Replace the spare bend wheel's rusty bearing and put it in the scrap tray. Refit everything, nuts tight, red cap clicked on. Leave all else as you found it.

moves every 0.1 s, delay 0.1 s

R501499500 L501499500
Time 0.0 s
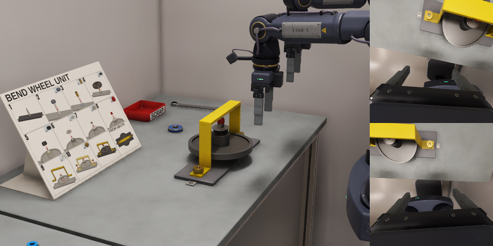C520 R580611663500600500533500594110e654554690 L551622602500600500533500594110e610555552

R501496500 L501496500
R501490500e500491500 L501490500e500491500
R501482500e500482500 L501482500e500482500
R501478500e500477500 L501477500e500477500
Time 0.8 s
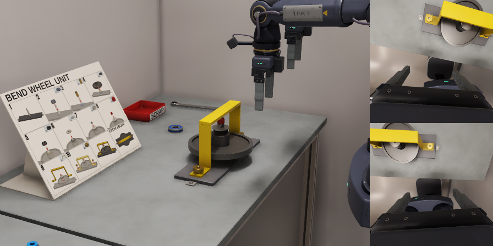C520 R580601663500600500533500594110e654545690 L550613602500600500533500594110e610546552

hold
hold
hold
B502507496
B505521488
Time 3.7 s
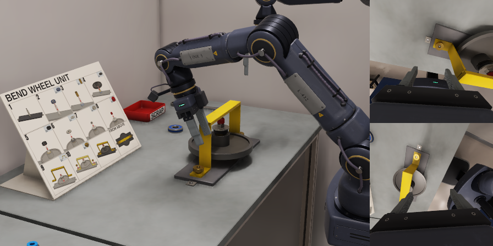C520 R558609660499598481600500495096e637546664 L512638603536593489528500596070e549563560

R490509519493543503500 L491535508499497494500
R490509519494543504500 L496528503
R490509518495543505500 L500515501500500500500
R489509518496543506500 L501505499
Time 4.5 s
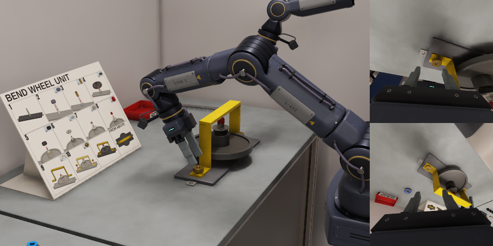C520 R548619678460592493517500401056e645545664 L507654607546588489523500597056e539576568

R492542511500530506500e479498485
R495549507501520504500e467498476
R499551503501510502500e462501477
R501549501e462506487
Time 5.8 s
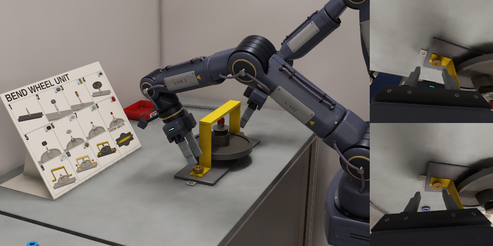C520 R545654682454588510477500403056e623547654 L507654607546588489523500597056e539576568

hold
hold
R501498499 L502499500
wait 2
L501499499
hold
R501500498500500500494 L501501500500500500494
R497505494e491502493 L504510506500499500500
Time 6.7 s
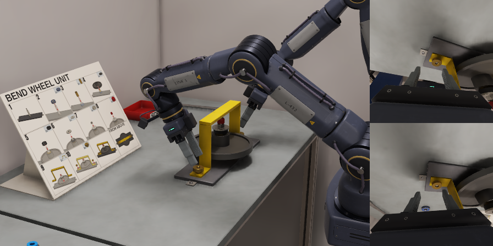C520 R545654682454588510477500403056e623547654 L507654607545588489523500597056e539576568

R494510490e484504490 L506518511
R494515491 L505520509500499500500
R497517494 L503516504500499500470
R500515497 L502509500
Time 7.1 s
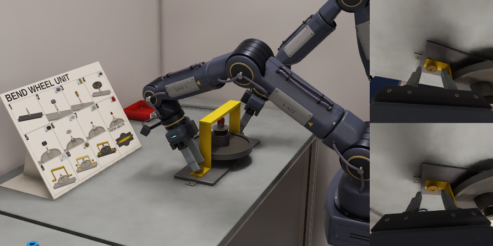C520 R542659679455589510477500403050e618548651 L509661610546588490522500598043e538578570

R501510499 L501503499
R501504500
R501501499
hold
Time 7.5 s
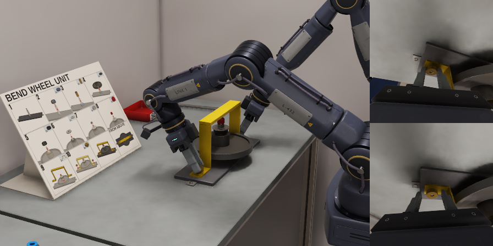C520 R542663679454588510477500403050e615550653 L509663610546588490521500598029e537579570

R501499499501500500470
hold
hold
hold
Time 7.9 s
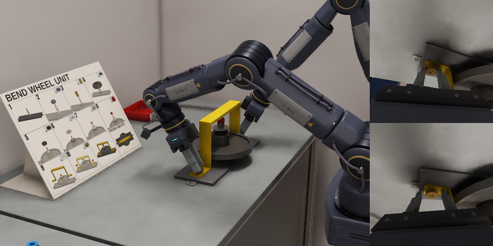C520 R542663679455588511477501403050e615550653 L509663610546588490521500598029e537579570

hold
hold
hold
hold
R501500500500481500500e508504530 L501501500500482500500
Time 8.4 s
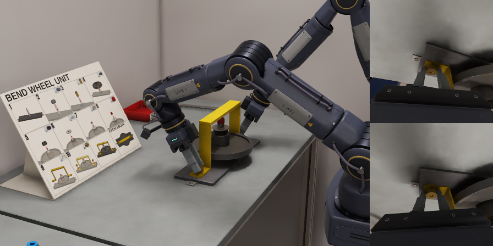C520 R542663678455588511477500403028e615550652 L509663610546588490521500598029e537579570

R500500500500463500500 L501501500500464500500
R501500500499453500500 L501501500500453500500
R501500499500447500500 L501501500500446500500
R501500499500442500500 L501500500500442500500
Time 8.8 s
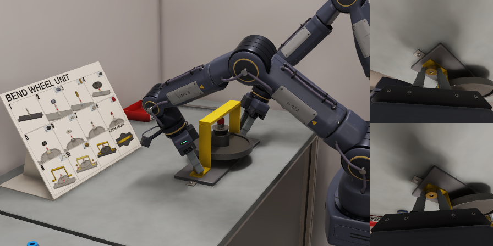C520 R542663678455588486529500404028e620553670 L509663611545588514471500596029e538575564

R501499499500438500500 L500500500500438500500
R501499499500440501500 L500500499499440500500
R501499499500440501500 L500500499499440500500
R501499499500440501500 L500500499499440500500
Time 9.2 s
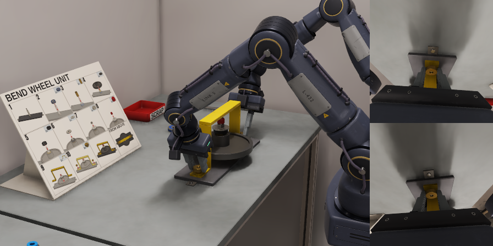C520 R543663678483588457593500462028e616564684 L508663611518588544407500538029e548563553

R502500500500440501500 L500500498499439500500
R502500500499441501500 L501500498500440500500
R502500500500446500500 L501501498500446499500
R502500501500451500510 L502501498500451499510
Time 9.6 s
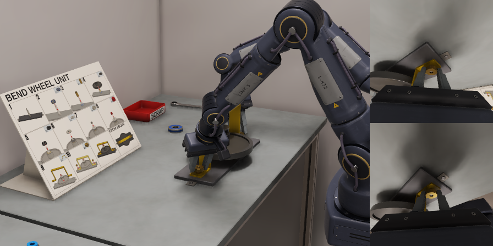C520 R543663678521588458589500545028e601576686 L508663611478588542411500455029e562553555

R502500501500467500500 L502500498500466499500
hold
R502500500501512501500 L502500499500512500500
R501500500501533501500 L501500500499533500500
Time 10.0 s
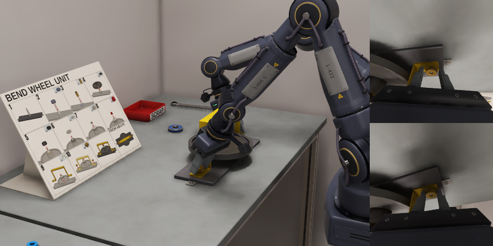C520 R543663678535588468567500574035e594582683 L508663611465588532433500426039e573550569

R499499498500546501500 L500498500500546500500
R499499499500554500500 L501498500501554500500
R500499499500559500500 L502498500501559500500
R500499500500561501500 L502498500501561500500
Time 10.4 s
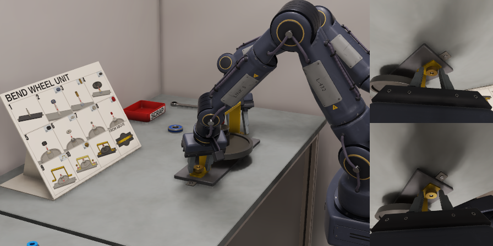C520 R543663678507589454599500515038e603574686 L508663611493588546401500484039e560554554

R500499500500561501500 L502499500501561500500
R499499500500561500500 L502500499500562500500
R499499500500561500500 L502500499500561500500
R500499501500562501500 L502500499500562500500
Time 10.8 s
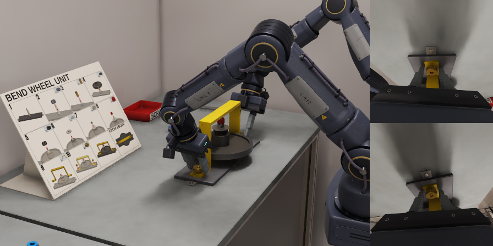C520 R542663678469589466574500433038e617562682 L509663611531589535426500567039e546565553

R501499501500559501500 L502500498500559499500
R500499501500552500500 L502499498500552499500
R500499501500547500500 L501499499500547500500
R500498500501536500481 L501499499500536500481
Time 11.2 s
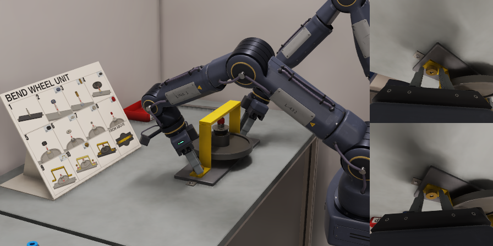C520 R542663678453588499502499400038e619552667 L509663610547588501498500600039e537577564

R500498500501518500500 L501500499500518500500
R500500500501496500500 L501500500500495500500
R501501500500474500500 L502499501500473501500
R501499499500459500500e515510553 L501499500499459501500
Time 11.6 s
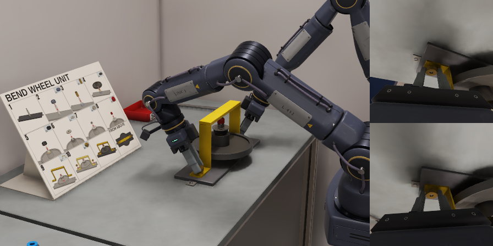C520 R542663678454588506487500401029e615550655 L509663610547588495512500599029e537579569

R501499499500450500500 L501499500499451500500
R501499499500443500500 L501499500500443499500
R501499499500440500500 L501499500500440499500
R502499499500438501500 L501499500500438499500
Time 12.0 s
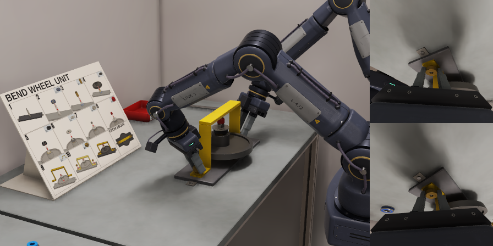C520 R542663678462589473557500418029e620556675 L509663611538588528442500581029e540571558

R502499499500439501500 L500499500500439500500
R502499500500438501500 L500499499499439500500
R502499500499438500500 L500499499499438499500
R502499500499439500500 L501499499500439499500
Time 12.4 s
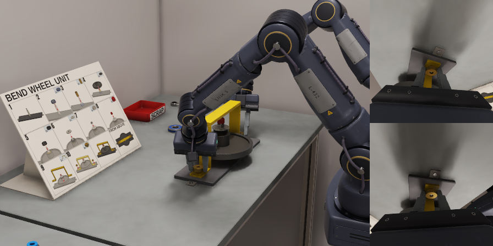C520 R543663678497588454600500493029e610568685 L508663611503588547400500507029e553559551

R502499501500444500500 L501499498500443500500
R502499501500450501500 L502500498500449499500
R502499501500459501510 L502500498500457500510
R501499501500476500509 L502499498500474500509
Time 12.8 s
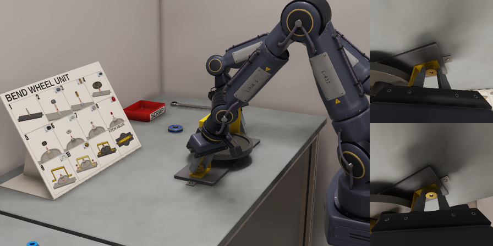C520 R543663678532588465575500567029e596579683 L508663611469588535425500434029e567551561

R501499501500492500500
R501499501500499501500
hold
hold
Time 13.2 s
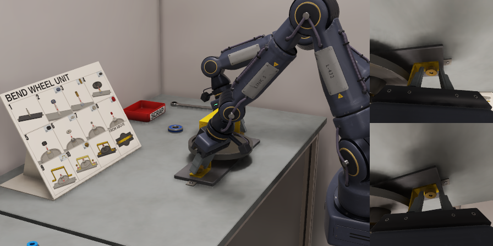C520 R543662678536588469565500576038e593581682 L508663611464588530435500424038e573550570

hold
hold
hold
R501500498500519500500 L501500500500519500500
R500499498500538500500 L501500501500538500500
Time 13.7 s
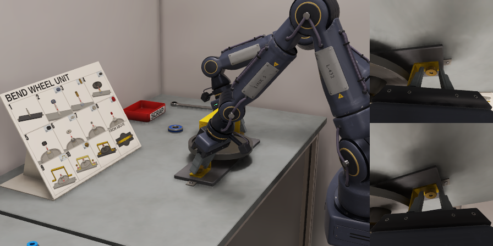C520 R543663678535588469565500576038e594581682 L508663611464588530435500424038e573550570

R500499499500549500500 L500498499501548500500
R500499498500554500500 L501498499501554500500
R500499499500559500500 L501498499501560500500
R499498500500561500500 L501498499501562500500
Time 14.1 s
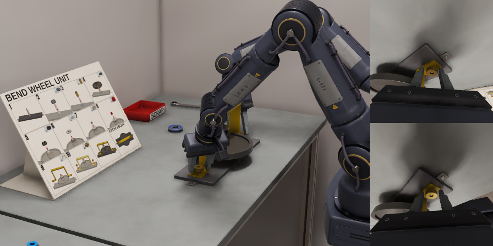C520 R543663678510588454598500522038e603573685 L508663611489589545403500477038e559554552

R499499501500561500500 L502499500500561500500
R499499500500560501500 L502500499500560500500
R500499501501560501500 L502500499500560499500
R500499501501561500500 L502500498500561499500
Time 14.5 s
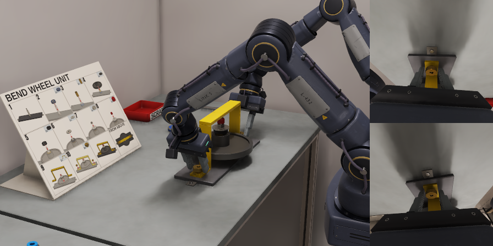C520 R542663678475588460585500447038e617561681 L508663611524589540415500553038e545566553

R500499501500559500500 L502499499500559500500
R500499501500552500500 L502499499500552500500
R501499501500548500482 L502499499500547500482
R500498501501531500500 L501500499500531500500
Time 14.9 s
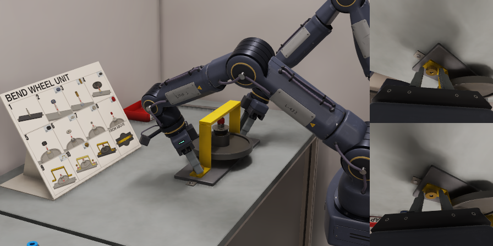C520 R542663678454589497505499400038e618552664 L509663610547588503494500600038e537577564

hold
R500500500501488500500 L501499500500488500500
R500500499500468500500 L502499501500468500500
R501500499500456500500 L501499500500456500500
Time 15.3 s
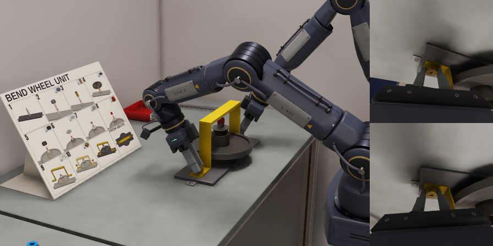C520 R542663678454588510480500402029e616550655 L509663610546588491520500598029e536579568

R501500499500448500500 L501499501500448500500
R501500498500441500500 L501499501500441500500
R501500498500439500500 L501499501500440499500
R501500499500439501500 L500499500500440499500
